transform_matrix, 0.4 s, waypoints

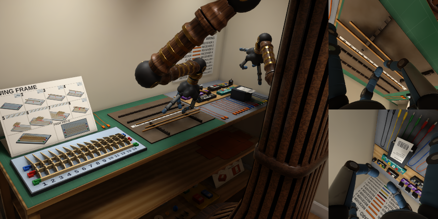R 519 -624 1007, 49 -42 -77, 42 88 -22, 37, tips 0 -29 163, 146 0 157, 0 28 163, -146 0 158. L 533 -2 851, 30 1 -95, -95 1 -30, 10, tips 0 15 178, 146 0 158, 0 -14 179, -146 0 158. Base. Camera -478 1078 1483, 67 -62 -40, -66 -75 5
right matrix: -0.767 0.420 0.485 0.519 0.216 0.881 -0.421 -0.624 -0.605 -0.218 -0.766 1.007; gripper: 0.037; thumb: 0.000 -0.029 0.163; index: 0.146 0.000 0.157; middle: 0.000 0.028 0.163; ring: -0.146 0.000 0.158
left matrix: -0.002 -0.953 0.303 0.533 -1.000 0.006 0.010 -0.002 -0.011 -0.303 -0.953 0.851; gripper: 0.010; thumb: 0.000 0.015 0.178; index: 0.146 0.000 0.158; middle: 0.000 -0.014 0.179; ring: -0.146 0.000 0.158
base: 0.000 0.000 0.000

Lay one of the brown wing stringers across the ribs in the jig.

right matrix: -0.766 0.420 0.486 0.518 0.215 0.881 -0.422 -0.623 -0.605 -0.219 -0.765 1.008
left matrix: -0.014 -0.970 0.243 0.533 -1.000 0.014 -0.002 -0.005 -0.001 -0.243 -0.970 0.795; index: 0.145 0.000 0.158
